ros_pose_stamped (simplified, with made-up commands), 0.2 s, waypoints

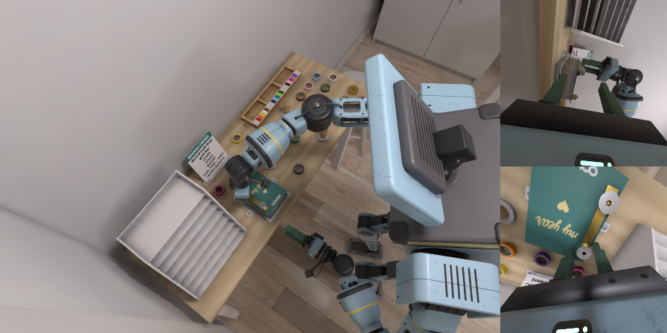R 616 -26 81, 1 -1 -100, -18 98 -1, 34. L 436 87 70, 91 -42 1, 0 2 100, 60. Base. Camera 417 404 1224, 16 -42 -89, -98 -18 -9
right_pose: {position: {x: 0.6161, y: -0.0258, z: 0.0809}, orientation: {x: -0.091, y: 0.996, z: -0.003, w: 0.004}}
right_gripper: {position: 0.0342}
left_pose: {position: {x: 0.4359, y: 0.0875, z: 0.0702}, orientation: {x: 0.589, y: 0.384, z: 0.376, w: 0.603}}
left_gripper: {position: 0.0595}
base: {forward: 0.0000, left: 0.0000, turn_left: 0.000}

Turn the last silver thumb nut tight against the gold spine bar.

right_pose: {position: {x: 0.6168, y: -0.0250, z: 0.0819}, orientation: {x: -0.233, y: 0.972, z: -0.005, w: 0.001}}
base: {forward: -0.0001, left: 0.0002, turn_left: 0.000}
